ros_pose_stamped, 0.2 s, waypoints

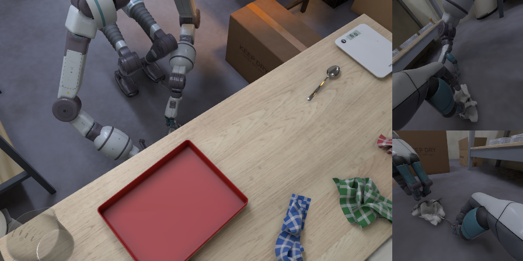R 582 -152 30, -45 30 -84, 54 84 1, 0, tips 22 48 153, 28 66 154, 7 68 154. L 466 -38 107, 0 0 -100, -71 70 0, 33, tips 22 -31 153, 30 -85 154, 6 -85 154. Base. Camera 1401 -523 1790, -41 29 -87, 58 82 0
right_pose: {position: {x: 0.5816, y: -0.1524, z: 0.0305}, orientation: {x: -0.270, y: -0.921, z: -0.083, w: 0.266}}
right_gripper: {position: 0.0000}
right_thumb: {thumb_x: 0.0216, thumb_y: 0.0484, thumb_z: 0.1532}
right_index: {index_x: 0.0277, index_y: 0.0664, index_z: 0.1536}
right_middle: {middle_x: 0.0072, middle_y: 0.0677, middle_z: 0.1537}
left_pose: {position: {x: 0.4658, y: -0.0381, z: 0.1067}, orientation: {x: 0.387, y: -0.922, z: -0.002, w: 0.000}}
left_gripper: {position: 0.0332}
left_thumb: {thumb_x: 0.0216, thumb_y: -0.0312, thumb_z: 0.1531}
left_index: {index_x: 0.0295, index_y: -0.0849, index_z: 0.1543}
left_middle: {middle_x: 0.0059, middle_y: -0.0847, middle_z: 0.1542}
base: {forward: 0.0000, left: 0.0000, turn_left: 0.000}

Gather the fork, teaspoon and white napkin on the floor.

right_pose: {position: {x: 0.5817, y: -0.1524, z: 0.0305}, orientation: {x: -0.273, y: -0.922, z: -0.078, w: 0.263}}
right_thumb: {thumb_x: 0.0231, thumb_y: 0.0805, thumb_z: 0.1382}
right_index: {index_x: 0.0288, index_y: 0.0475, index_z: 0.1454}
right_middle: {middle_x: 0.0071, middle_y: 0.0568, middle_z: 0.1484}
left_pose: {position: {x: 0.4767, y: -0.0361, z: 0.1040}, orientation: {x: 0.387, y: -0.922, z: -0.002, w: 0.000}}
left_gripper: {position: 0.0330}
left_thumb: {thumb_x: 0.0213, thumb_y: -0.0317, thumb_z: 0.1541}
left_index: {index_x: 0.0298, index_y: -0.0843, index_z: 0.1543}
left_middle: {middle_x: 0.0059, middle_y: -0.0837, middle_z: 0.1540}
base: {forward: 0.0000, left: -0.0001, turn_left: -0.001}
